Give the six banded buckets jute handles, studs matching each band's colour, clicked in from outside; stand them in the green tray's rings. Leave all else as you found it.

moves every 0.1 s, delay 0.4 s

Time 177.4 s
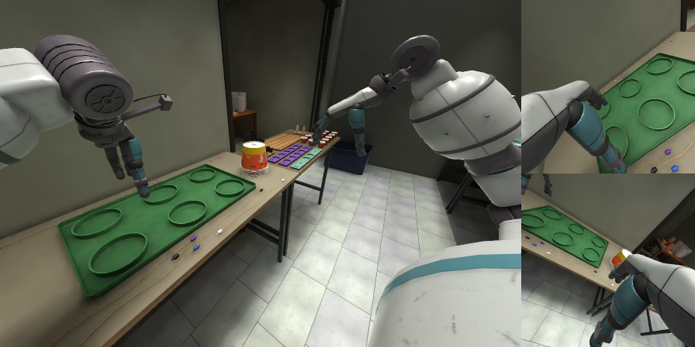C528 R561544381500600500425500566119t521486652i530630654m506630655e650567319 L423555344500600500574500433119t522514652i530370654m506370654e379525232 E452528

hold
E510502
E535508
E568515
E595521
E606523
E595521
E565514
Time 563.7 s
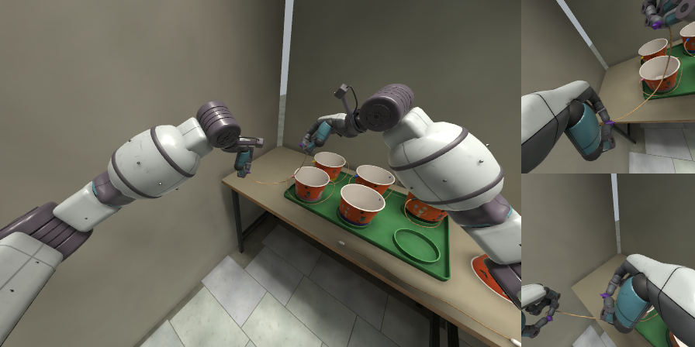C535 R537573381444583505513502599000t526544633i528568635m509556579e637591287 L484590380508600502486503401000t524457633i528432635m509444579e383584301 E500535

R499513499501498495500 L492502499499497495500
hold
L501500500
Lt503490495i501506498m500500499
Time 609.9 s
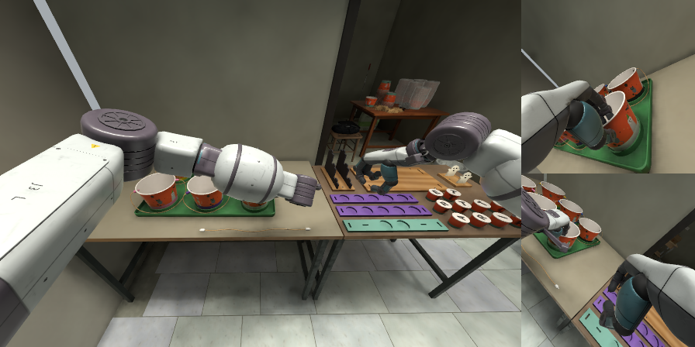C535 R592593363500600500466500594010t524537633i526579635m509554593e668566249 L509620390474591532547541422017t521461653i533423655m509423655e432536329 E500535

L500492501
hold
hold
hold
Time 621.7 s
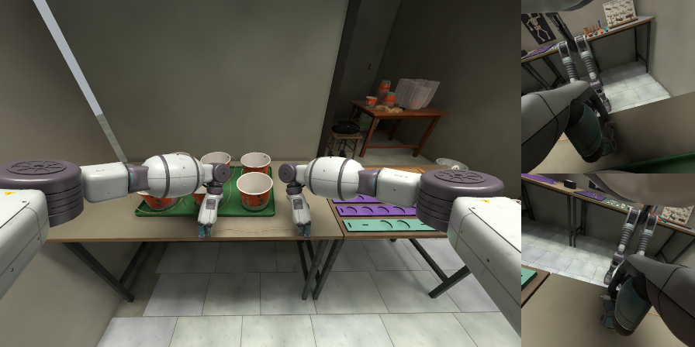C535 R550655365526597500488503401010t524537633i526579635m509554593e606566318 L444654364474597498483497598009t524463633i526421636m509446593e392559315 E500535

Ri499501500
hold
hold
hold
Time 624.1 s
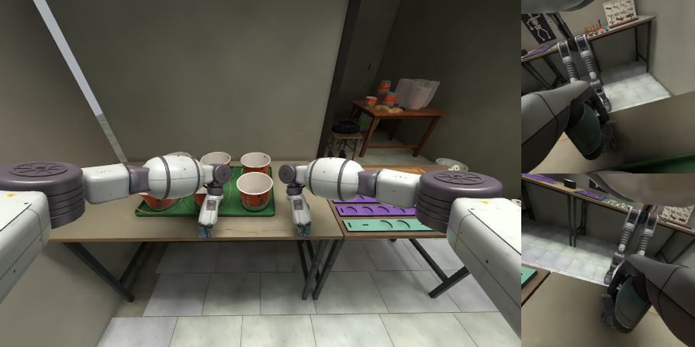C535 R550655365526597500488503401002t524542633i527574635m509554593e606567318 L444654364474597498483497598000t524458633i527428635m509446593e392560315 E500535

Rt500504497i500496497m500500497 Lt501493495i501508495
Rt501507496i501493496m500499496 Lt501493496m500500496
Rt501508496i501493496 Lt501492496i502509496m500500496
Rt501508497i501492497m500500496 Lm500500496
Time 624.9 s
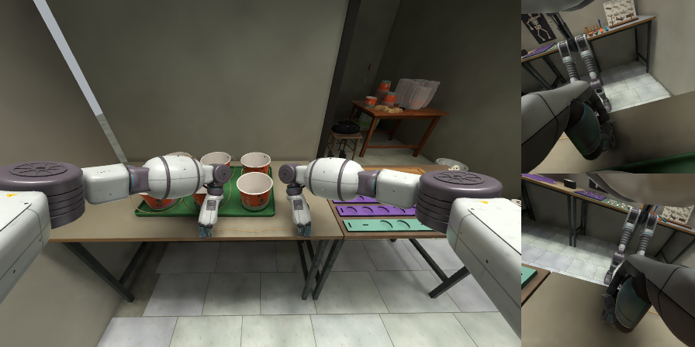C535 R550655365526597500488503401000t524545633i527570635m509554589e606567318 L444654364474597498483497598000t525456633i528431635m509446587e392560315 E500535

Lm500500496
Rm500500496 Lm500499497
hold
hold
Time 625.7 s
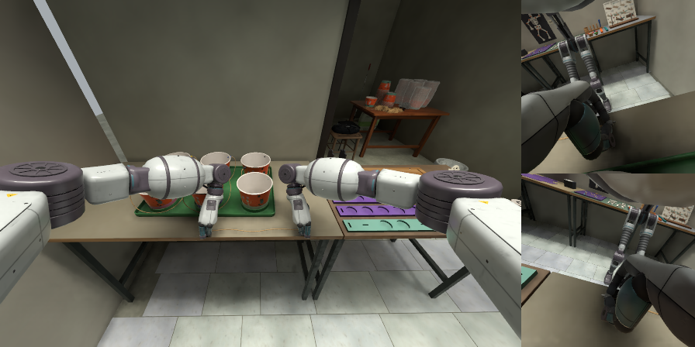C535 R550655365526597500488503401000t525545633i527569635m509554580e606567318 L444654364474597498483497598000t524456633i527431635m509445579e392560315 E500535

R487462503500509500500 L516463501500487500500e498484501
R491456507499516500500t500505498i500495497e503482502 L516456501499478500500t501494497i501506497e494483498
R495450510498523501500t500506497e507481500 L516452502499468500500e486484494
R497448513498528501500t501507497i501493496e511481497 L515450502499460500500t501492496i502507496e479483489
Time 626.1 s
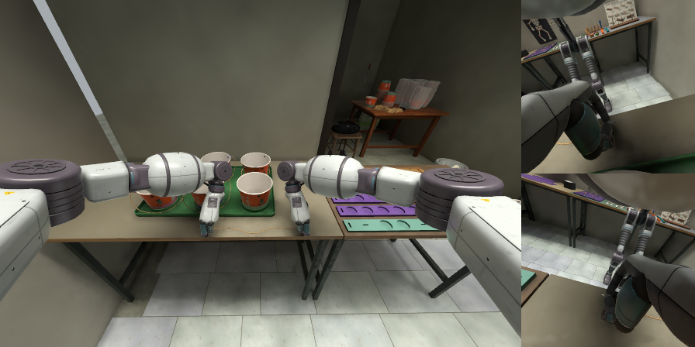C535 R547649365526597500487503401000t525545633i528569635m509556579e605564319 L448648364474597498482497598000t524456633i527431635m509445579e393557315 E500535

R499452513499530501500t501508496e514484495 L513452502498457499500i502508496e473485484
R499457513499530501500e516486493 L513457502498456498500e470486480
R499468513499531502500t501509496i501491495e517490492 L513468501499456498500t501491496i501509496e466490476
R500479514499531502500e518495490 L512478501499456498500e463493472
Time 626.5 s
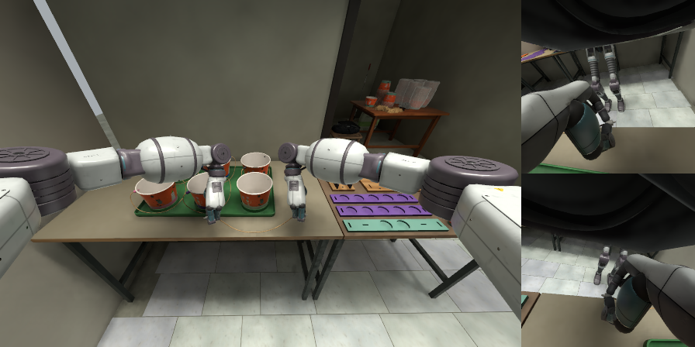C535 R543629368524597492461502408000t524545633i527569635m509556579e608555319 L455629364476596489448497585000t524456633i527431635m509445579e387549313 E500535

R500490513499531502500e520499489 L512489500499455497500e463496469
R500496513500531502500 L512496500500455497500e463496467
R500500512500530502500 L512499500500456497500e465494466
R500500512501530502500 L513499499501457497500e470490469
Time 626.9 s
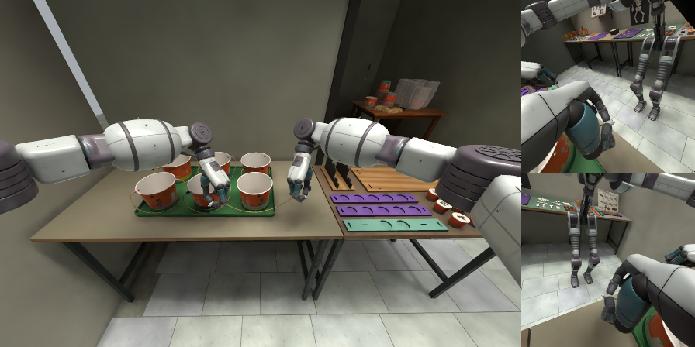C535 R542612373517597481425500434000t524545633i527569635m509556579e615551316 L461612364489596475407499537000t524456633i528431635m509445579e375544304 E500535

R500502511501527502500 L512501498501461497500e475487472
R500502509501524502500 L510501498501465498500e482483478
R500501509501522502500 L509500499502469498500e488478483
R501503507501519502500 L508502498502473498500
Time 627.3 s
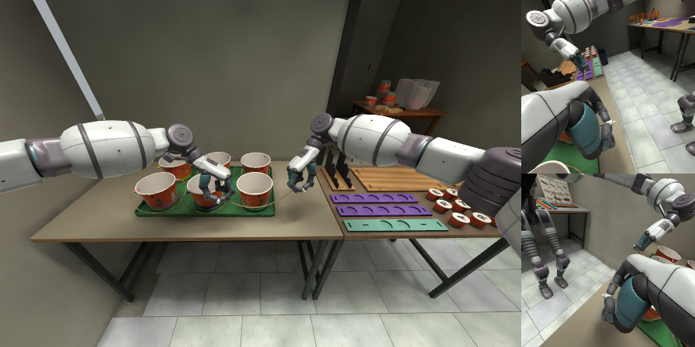C535 R541610378505596474404498473000t524545633i527569635m509556579e624551311 L468610364508596473403501474000t524456633i528431636m509445579e362540292 E500535

R500501506501516501500 L507500499502477498500
R500504505501515501500 L506502498501478499500e497489495
R499502505501515501500t501508497i501492496e510504493 L507500499501478499500e497502496
R501503505501516501500e513498489 L507502498501478500500e496518498
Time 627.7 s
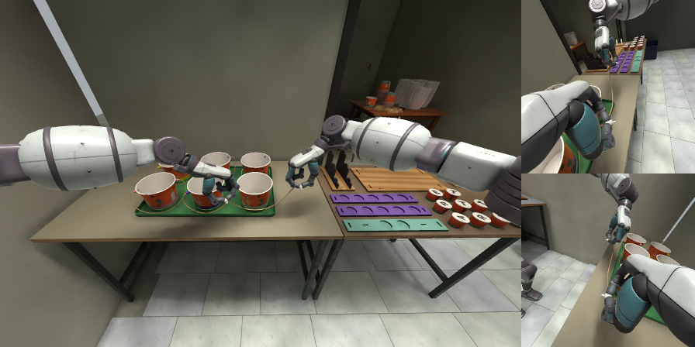C535 R541611383494596474400496508000t524545633i527569635m509556579e631551305 L472611364522596481427503432000t524456633i528432636m509445579e356533285 E500535

R499501507502517501500 L508501499501477500500e497527500
R500507505501517501500i502491495 L508506497501476499500e500534503
R499507507502518501500t501509496 L509506499502472499500
R501511508502522501500 L511511499502468500500
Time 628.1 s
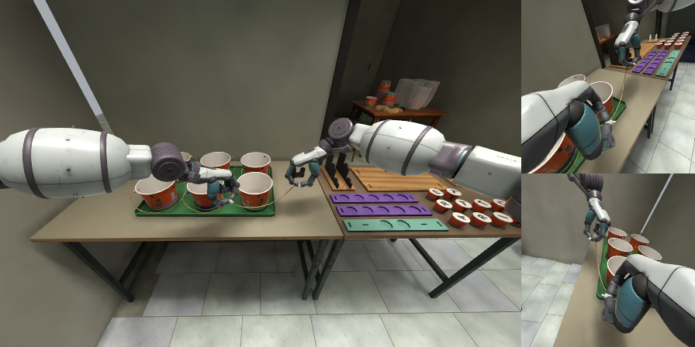C535 R540611385488596477405495530000t524545633i527569635m509556579e636551301 L476611364528596490453505412000t524456633i528432636m509445579e355532283 E500535

R500516508501525501500 L514514498502465500500
R500516509502526501500e509487492 L515514498502463500500e535519537
R499516510502526500500 L515515498502462500500e545518543
R499514509502525500500 L515514498502463501500e550519544
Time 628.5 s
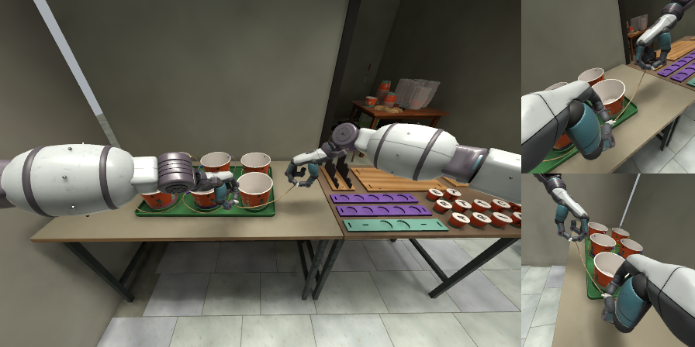C535 R540613388481597482416493554000t524545633i528569635m509556579e641549297 L479613363531595503489506401000t524456633i528432636m509445579e358544287 E500535

R499512508502524501500e502496498 L514512498501466502500e556512543
R499509506502521501500e502508498 L513510498500470502500e551507536
R500507505502516500500 L510507498500477502500e541508526
R499504504502510499500 L506505498500485502500
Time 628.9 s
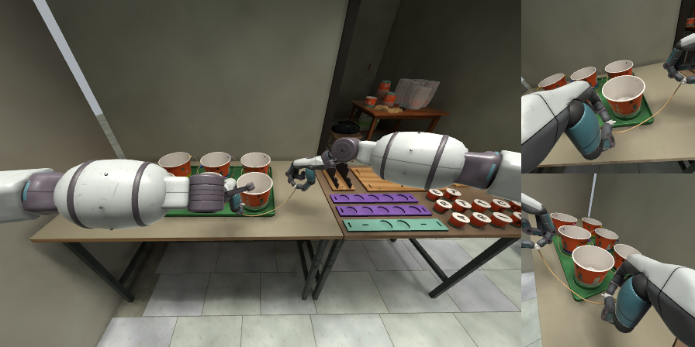C535 R539619393475596492442492581000t524545633i528569635m509556579e643543295 L485618363526594520541508409000t524456633i528432636m509445579e373552303 E500535

R498503501501505499500t501507497i501492496
Rt501506497i501493496
Rt501503499i501496498m500500499
Ri501496498
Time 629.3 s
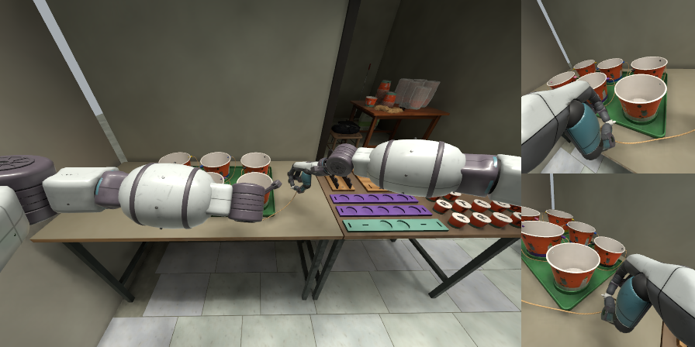C535 R538622396473596500466490593000t524545633i528569635m509556579e643546294 L489621363516594530573509432000t524456633i528432636m509445579e389556314 E500535

L501501500
hold
R501501500 L500501500
L500501500
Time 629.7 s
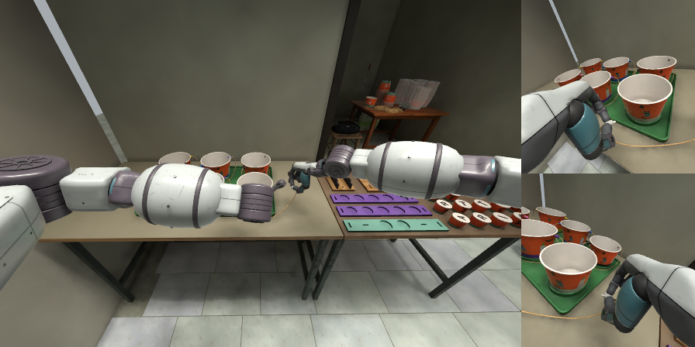C535 R538622396473596502468490594000t525545633i528570635m509556578e643546294 L490621363514594530575510434000t524456633i528432636m509445579e391556314 E500535

hold
hold
hold
hold
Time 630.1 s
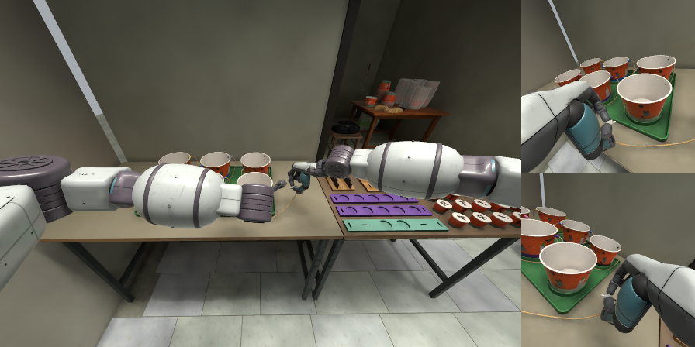C535 R538623396474596502468490594000t525545633i528570635m509556578e643546294 L490622363514594530575510434000t524456633i528432636m509445579e391556315 E500535

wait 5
R499500500 L500500501
R497501504500500501500 L497501505
R493502509 L493501510499499501500
R487503517499500501500 L487503518
R481503524499500502500 L483504525499500501500e490494495
R479504528499500502500 L480504529499500501500e491493495
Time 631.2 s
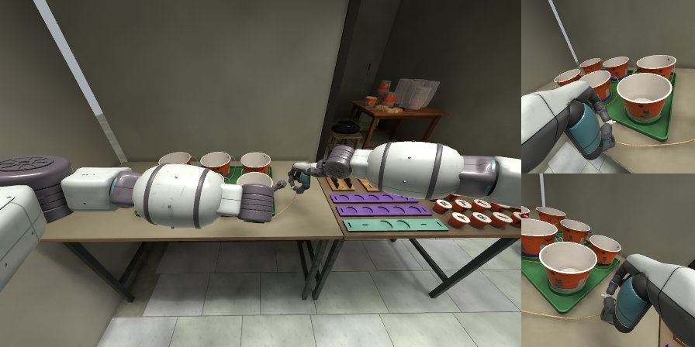C535 R538622396473596502468490594000t525545634i528570635m509556578e643546295 L490622363514594530575510434000t524456633i528432636m509445579e391556314 E500535

R479504529499500502500 L480503529499499501500e491495495
R481504527t501505498i501495497m500500501 L480503527e492497495
R483503526500500501500t501506498i501494497 L482502526
R484502524t501507497i501493496e477502517 L484501524500500500500
